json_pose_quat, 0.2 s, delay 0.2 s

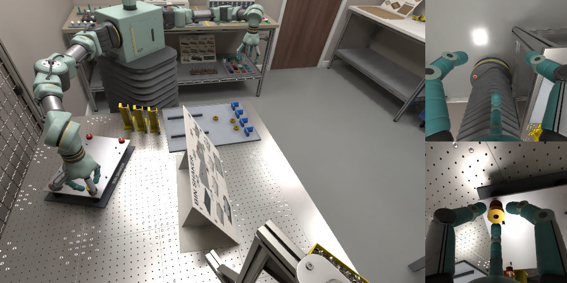R 495 -645 91, 0 0 -100, -98 20 0, 35, tips 0 -26 146, 22 13 147, -22 13 146. L 487 424 178, 0 1 -100, 97 -23 0, 94, tips 0 55 146, 47 -27 147, -47 -27 147. Base. Camera 1067 -810 767, -39 61 -69, 81 58 6
{"right": {"position": [0.495, -0.645, 0.091], "rotation": [0.002, -0.634, 0.774, 0.001], "gripper": 0.035, "thumb": [0.000, -0.026, 0.146], "index": [0.022, 0.013, 0.147], "middle": [-0.022, 0.013, 0.146]}, "left": {"position": [0.487, 0.424, 0.178], "rotation": [0.002, -0.783, -0.621, -0.003], "gripper": 0.094, "thumb": [0.000, 0.055, 0.146], "index": [0.047, -0.027, 0.147], "middle": [-0.047, -0.027, 0.147]}, "base": [0.000, 0.000, 0.000]}

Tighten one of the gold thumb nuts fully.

{"right": {"rotation": [0.004, -0.936, 0.352, 0.000], "index": [0.022, 0.012, 0.147], "middle": [-0.022, 0.012, 0.146]}, "left": {"rotation": [0.001, -0.783, -0.621, -0.003], "gripper": 0.093, "index": [0.048, -0.028, 0.147], "middle": [-0.047, -0.027, 0.146]}}
